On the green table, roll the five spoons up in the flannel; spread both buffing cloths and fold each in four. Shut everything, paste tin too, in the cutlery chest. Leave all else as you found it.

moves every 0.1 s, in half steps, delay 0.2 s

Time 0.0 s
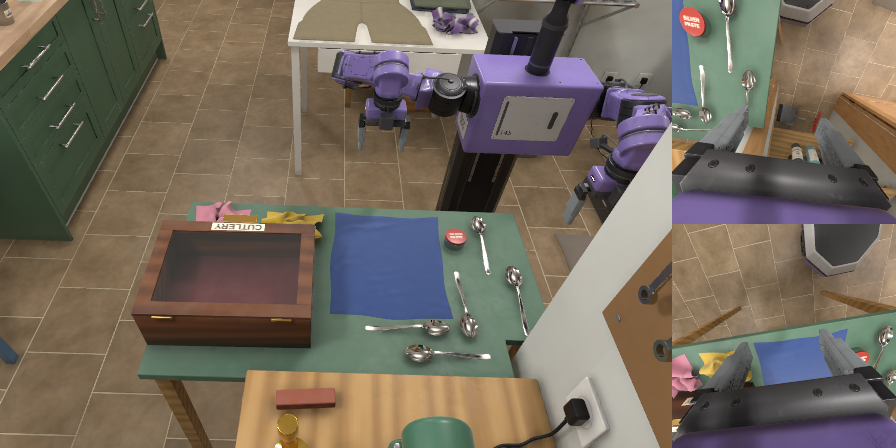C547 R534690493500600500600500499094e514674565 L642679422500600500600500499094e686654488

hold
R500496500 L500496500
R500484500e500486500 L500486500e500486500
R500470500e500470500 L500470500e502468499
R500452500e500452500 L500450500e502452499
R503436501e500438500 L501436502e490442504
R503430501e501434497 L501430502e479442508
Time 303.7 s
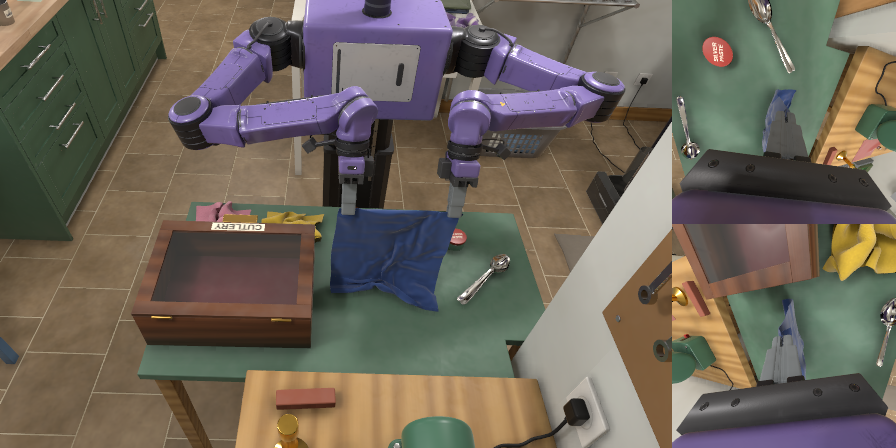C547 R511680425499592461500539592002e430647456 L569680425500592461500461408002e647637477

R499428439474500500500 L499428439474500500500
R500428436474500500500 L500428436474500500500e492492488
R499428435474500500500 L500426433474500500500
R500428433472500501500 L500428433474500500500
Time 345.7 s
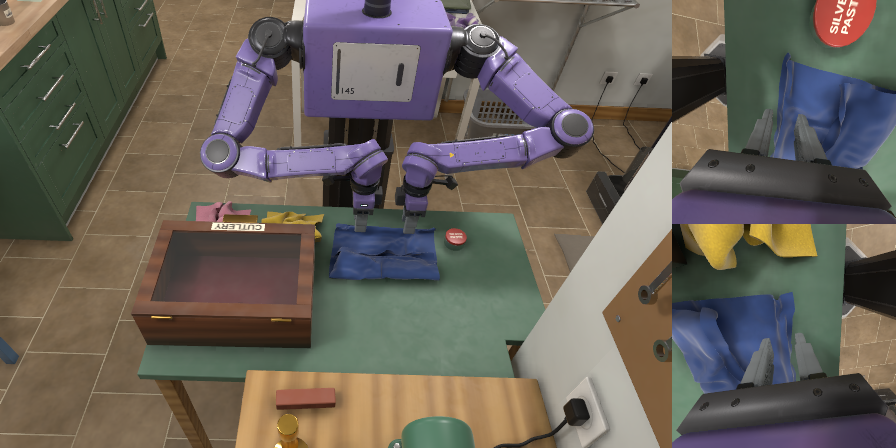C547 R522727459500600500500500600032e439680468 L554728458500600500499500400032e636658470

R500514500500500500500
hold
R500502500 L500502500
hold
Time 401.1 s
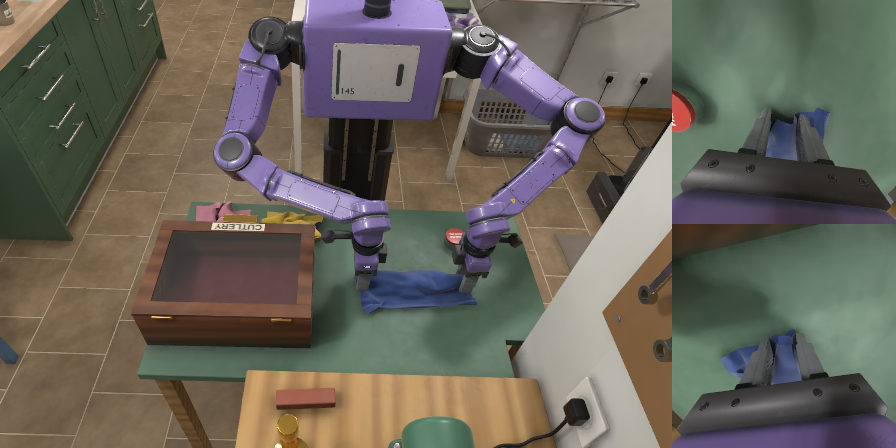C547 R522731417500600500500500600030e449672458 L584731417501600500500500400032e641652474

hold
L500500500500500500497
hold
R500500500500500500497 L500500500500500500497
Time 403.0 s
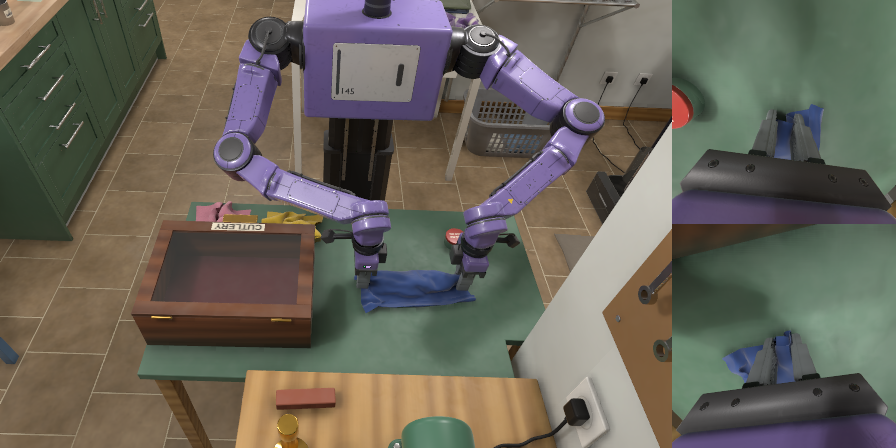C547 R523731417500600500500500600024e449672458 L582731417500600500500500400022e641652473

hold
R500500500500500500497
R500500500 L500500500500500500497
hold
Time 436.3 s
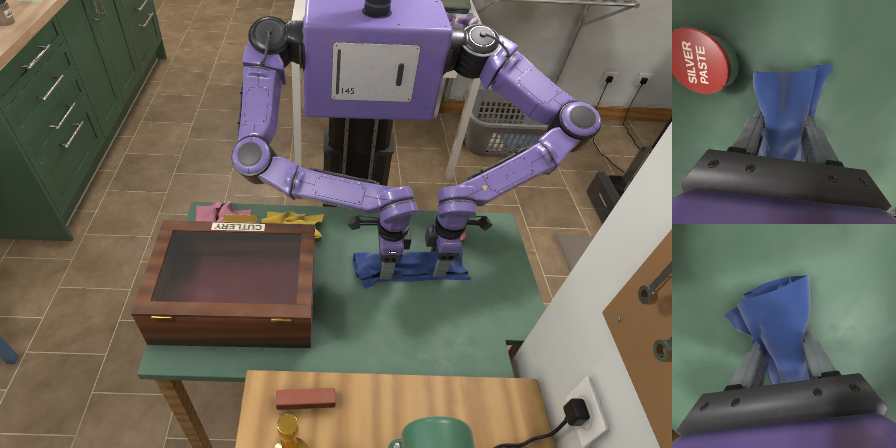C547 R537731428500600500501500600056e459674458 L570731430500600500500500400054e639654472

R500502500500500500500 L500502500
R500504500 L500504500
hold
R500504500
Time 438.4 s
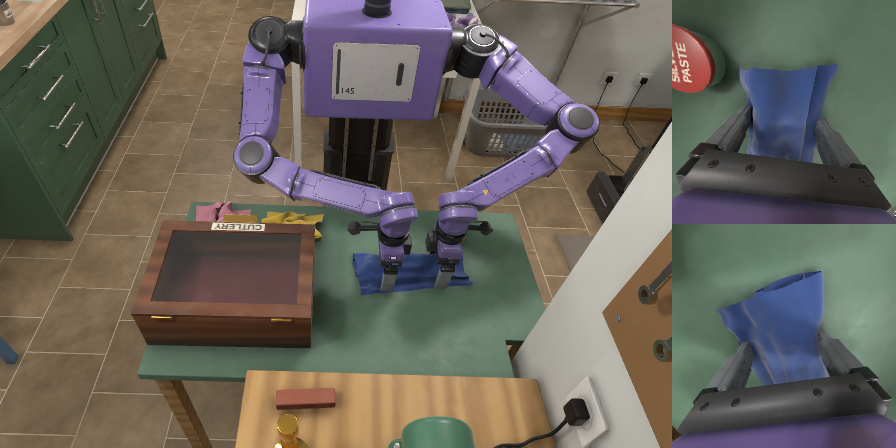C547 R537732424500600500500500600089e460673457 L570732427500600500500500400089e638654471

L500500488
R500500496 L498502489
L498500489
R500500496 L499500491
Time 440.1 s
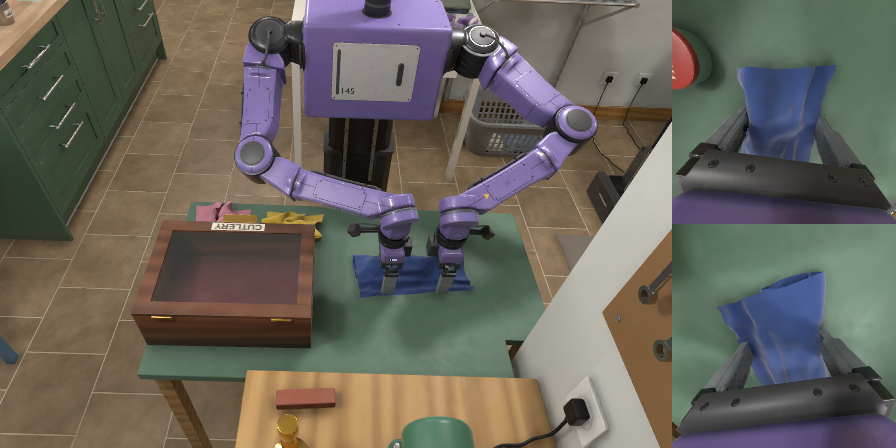C547 R537731423500600500500500600087e461673457 L570731423501600500499500400089e636655470

R500496504 L500498504500498500497
R499498506500500500497 L500498507500500500500
R498500508 L498498508500500500497
R499500510500500500497 L499500510
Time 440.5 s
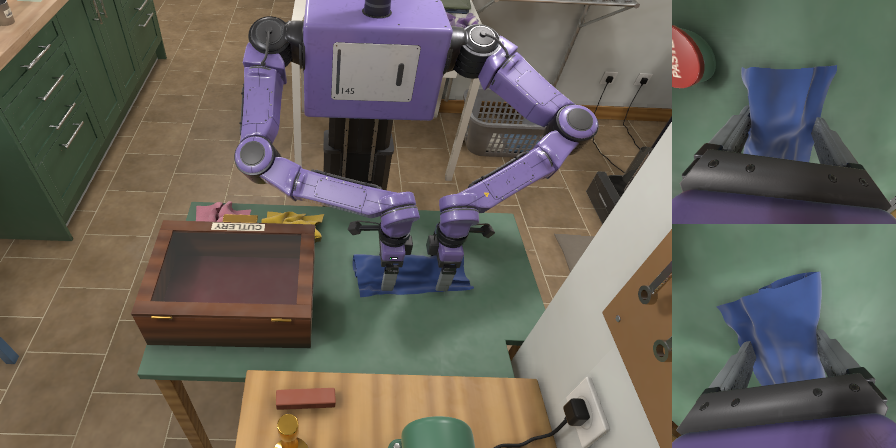C547 R537731423500600500501500600081e461673457 L570731424500600500500500400083e637654470

R500500512 L499500513500500500497
R501500513502500499497 L500500514
R500500514 L500500514500500500497
R500500514500500500497 L500500514
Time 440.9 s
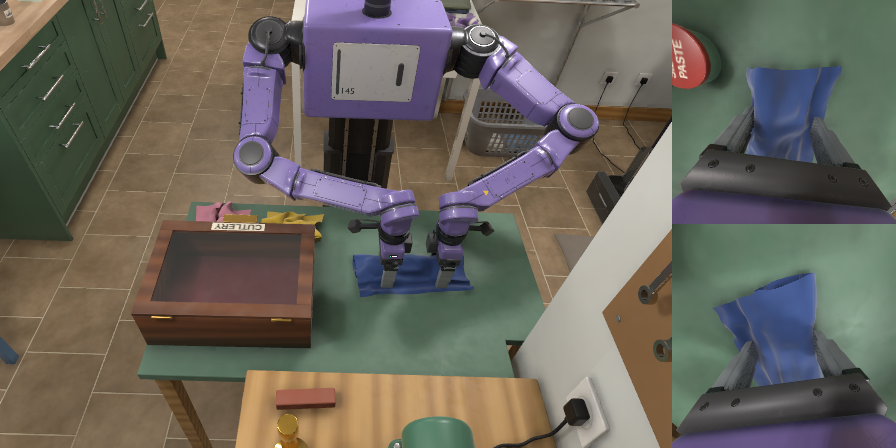C547 R537731425500600500501500600075e460673457 L570731426501600500500500400077e637654470

R499500513 L500500512500500500497
R499500510500500500497 L501500509
L500500504500500500497
R501500502500500500497 L499500503
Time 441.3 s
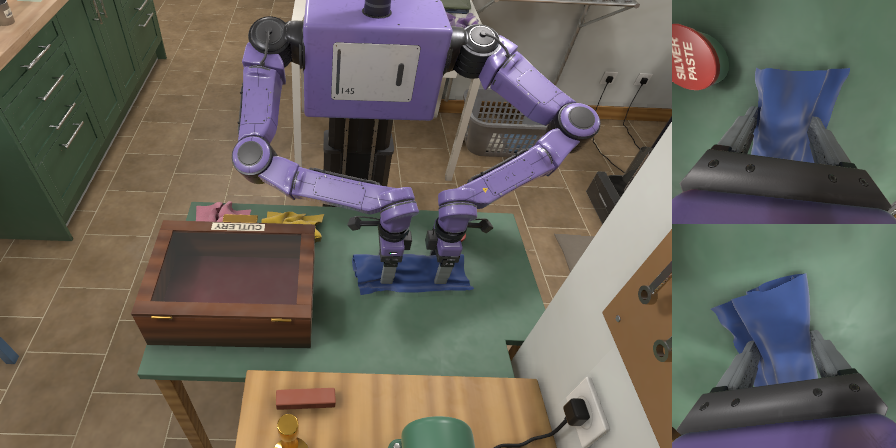C547 R537731427500600500501500600069e459673458 L570731428500600500500500400071e638654471

L498500501500500500497
R500500500500500500497
L500500500500500500497
R500500500500500500497
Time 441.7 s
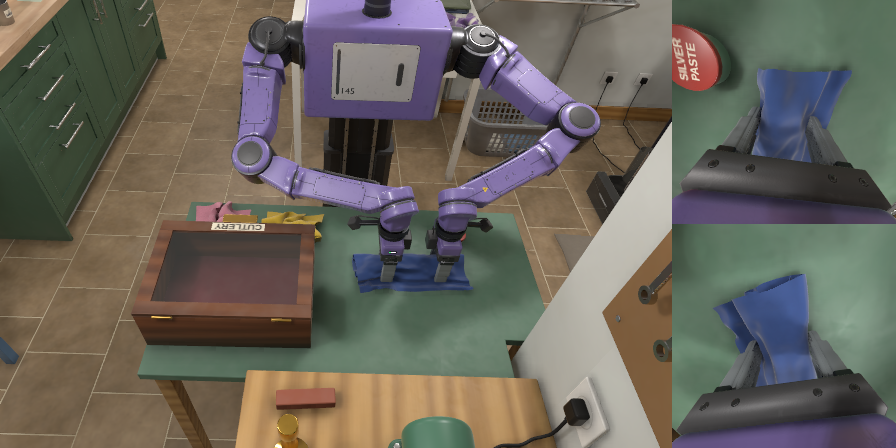C547 R537731427500600500501500600063e459673458 L570731428500600500500500400065e638654471

L500500500500500500497
R500500500500500500497
L501500502500500500497
R498498501500500500497
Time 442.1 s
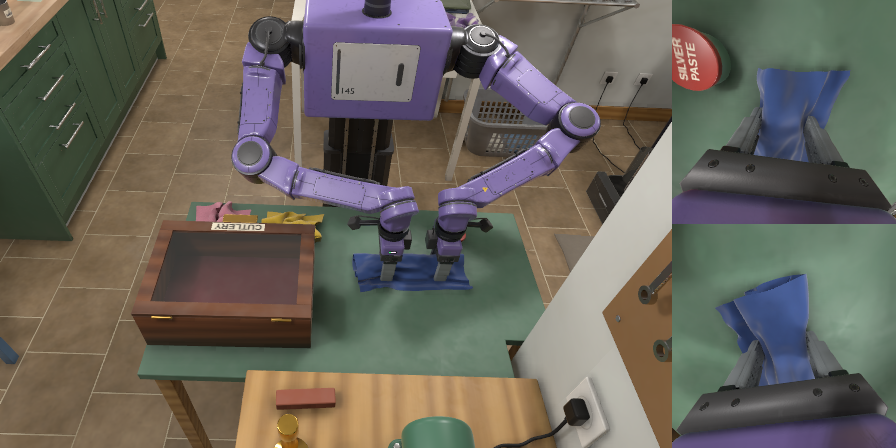C547 R537731427500600500501500600057e459673458 L570731428500600500500500400059e638654471

L501500502500500500497
R500500500500500500497
L500500500500500500497
hold
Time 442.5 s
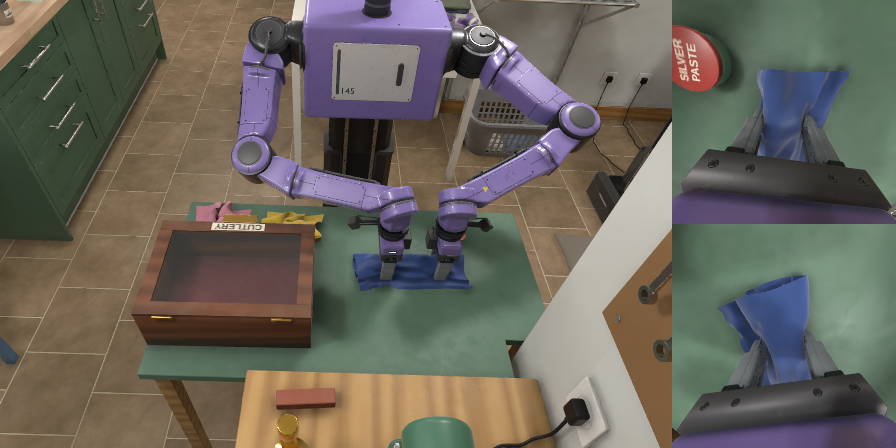C547 R537731427500600500501500600051e459673457 L570731428500600500500500400053e638654471

hold
hold
R498500501500500500497 L498500501500500500497
R499498503500500500508 L498500501500500500496
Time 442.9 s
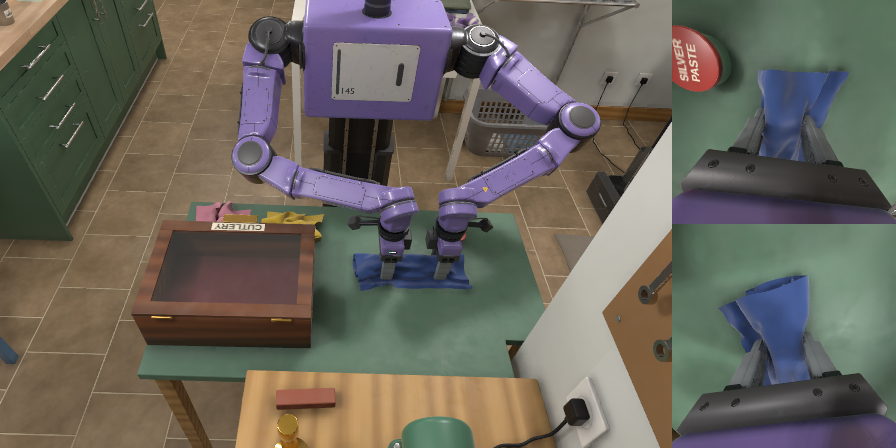C547 R537731427500600500501500600051e459673457 L570731428500600500500500400050e638654471

R499500503500500500497 L498500501500500500497
hold
R499500503500500500497 L501500502500502500497
hold
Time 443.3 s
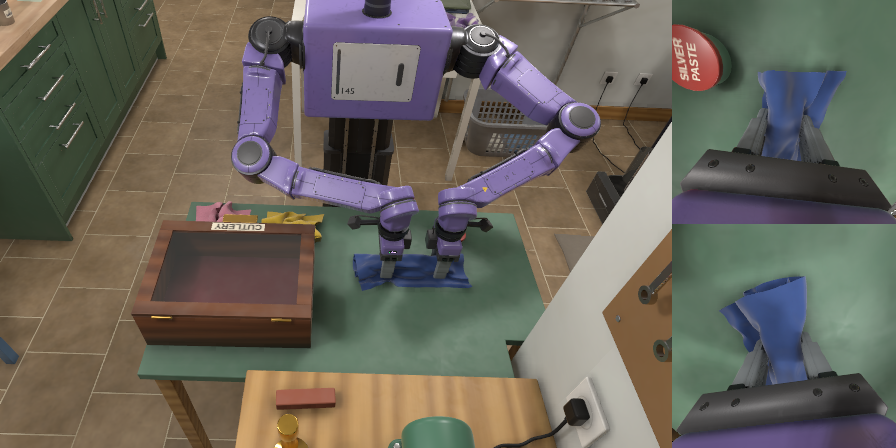C547 R537731428500600500501500600046e459673457 L570731428500600500500500400044e638654471

R499500503500500500497 L501500502501500502497
hold
L500500500501500502497
R500500500500500500497
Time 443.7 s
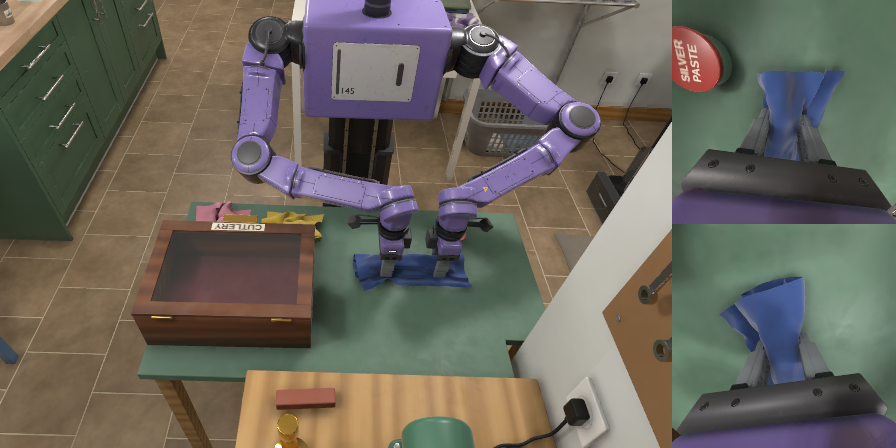C547 R537730428500600500501500600041e459673457 L570731428500600500500500400039e639654472

hold
hold
L500502500500500500497
L500502500500500500496
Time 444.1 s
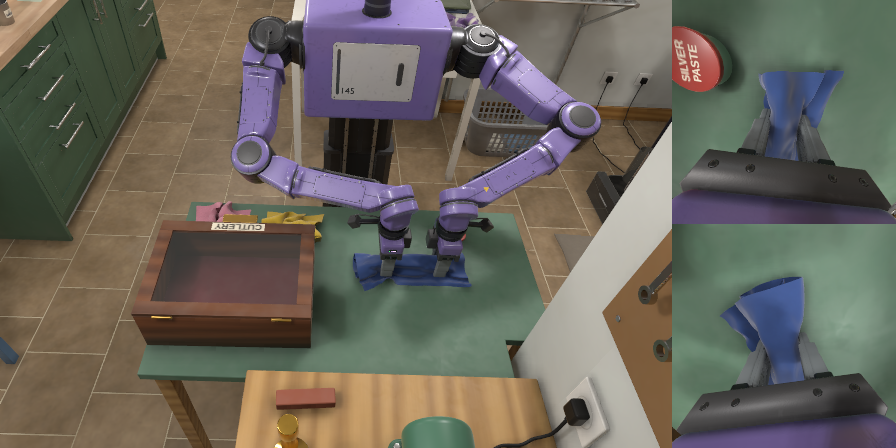C547 R537730428500600500501500600040e459673457 L570731428499600500500500400038e639654472

L500502500
hold
hold
hold
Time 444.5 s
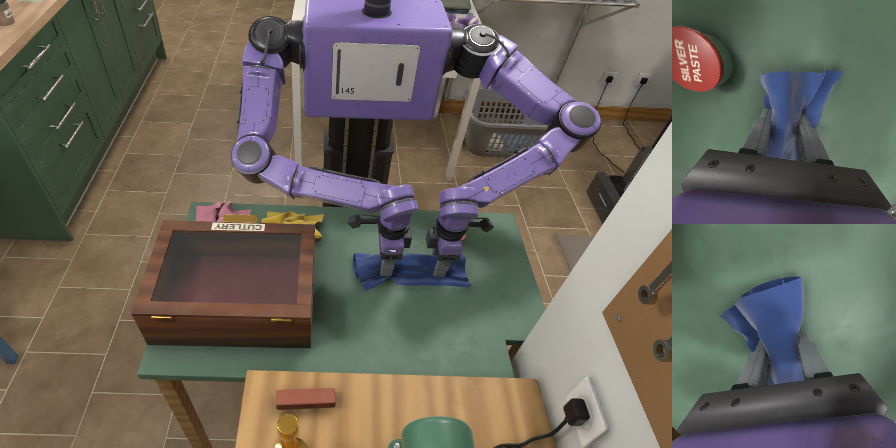C547 R537730428500600500501500600040e459673457 L570730428499600500500500400035e639654472

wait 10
R500500500e500506504 L500500500
R498498501 L500496500
R498492501 L498492501
R498488501 L498488501499500498497e500500500
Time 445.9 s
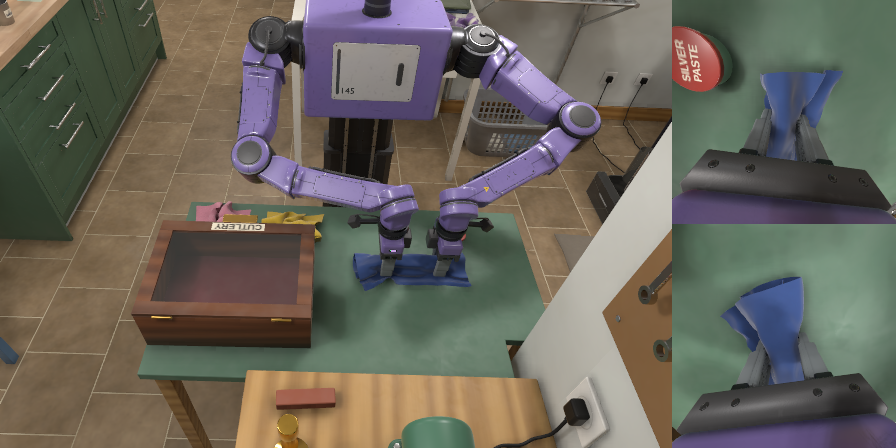C547 R537730428500600500501500600040e459673458 L570730428499600500500500400035e639654472

R497486499500498500497 L497484499
R498484501 L497482499499500498497
R498484501500500500497 L497482499
R498484501 L497484499
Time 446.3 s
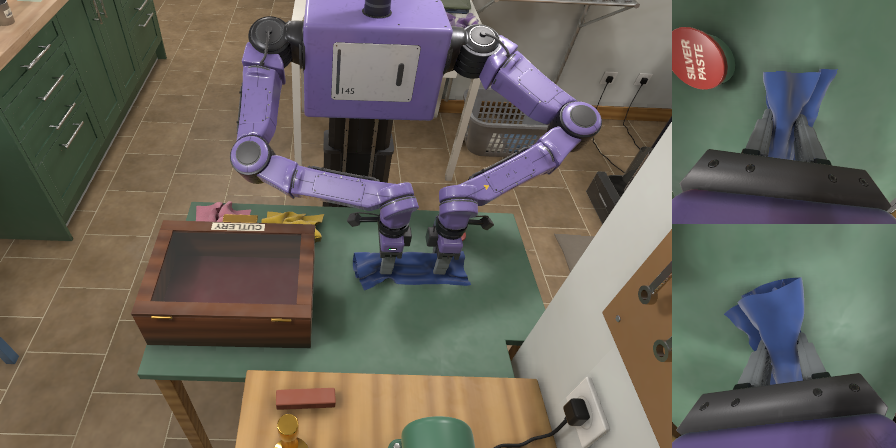C547 R537728428500600500500500600036e458672457 L570728428500600500500500400029e639653472

R500488500500500500497
L500494500
R500498500500500500497
hold
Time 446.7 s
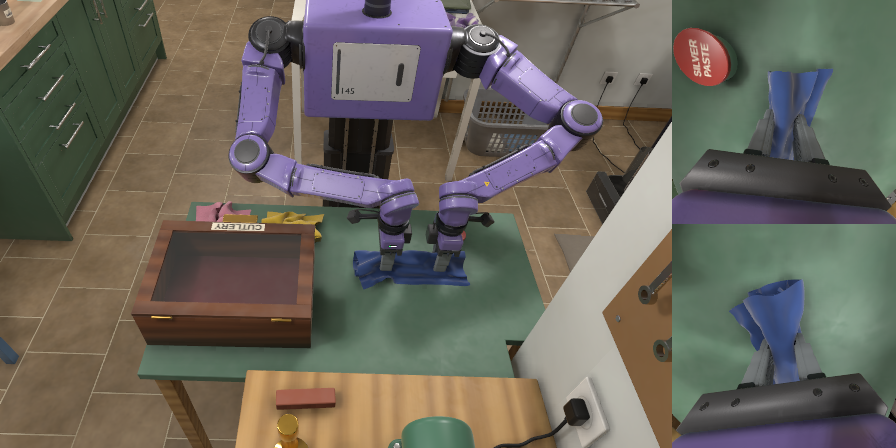C547 R537726428500600500500500600031e458671457 L569726428500600500500500400029e639652471

R500500500
R500500500500500500530 L500500500500500500527
hold
hold
hold
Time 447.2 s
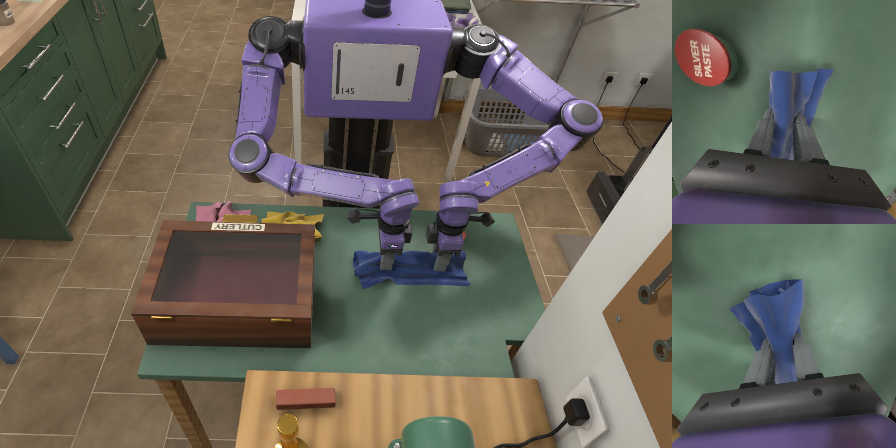C547 R537726428500600500500500600049e458671457 L570726428500600500500500400043e639652471

hold
hold
hold
hold
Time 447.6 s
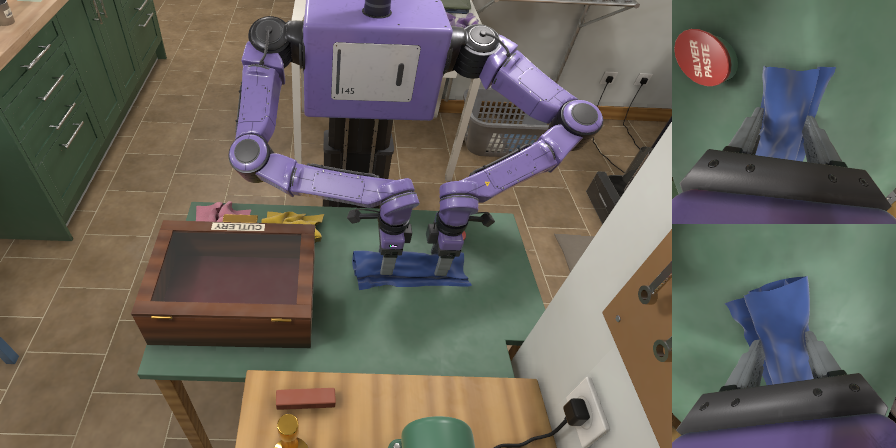C547 R537726428500600500500500600058e458671457 L570726428500600500500500400056e639652471

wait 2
R500502500 L500502500
R500506500 L498506501
R499510498 L498510501
R499514498 L498514501
R499516498 L500514500
R499516498 L500514500
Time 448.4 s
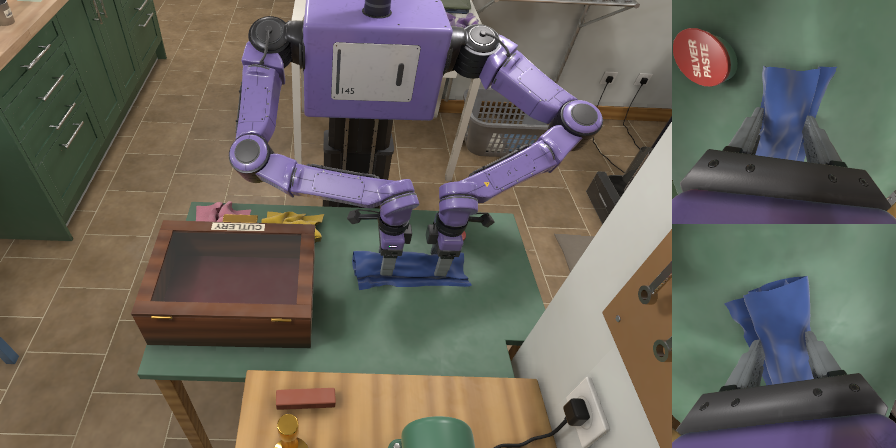C547 R537727428500600500500500600058e458672457 L570727428500600500500500400056e639653471

R500514500 L500512500
R500510500 L500510500
hold
L500504500
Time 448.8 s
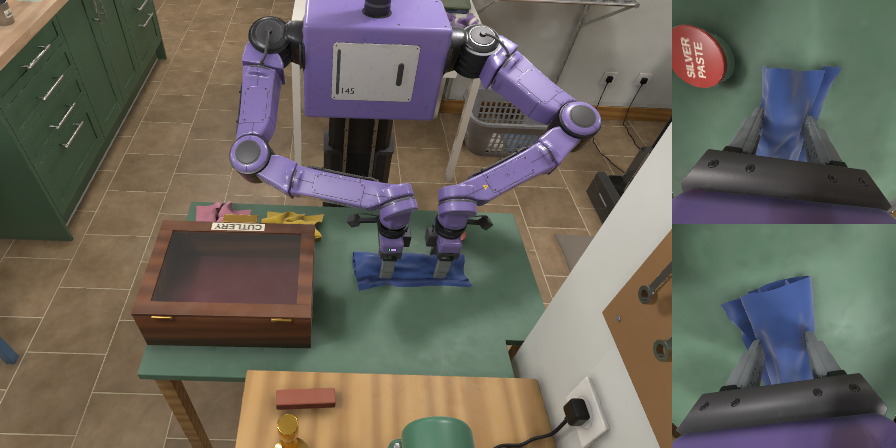C547 R537729428500600500500500600058e458672457 L569729428500600500500500400056e638653471

hold
hold
hold
R500502496500500500497 L500500496
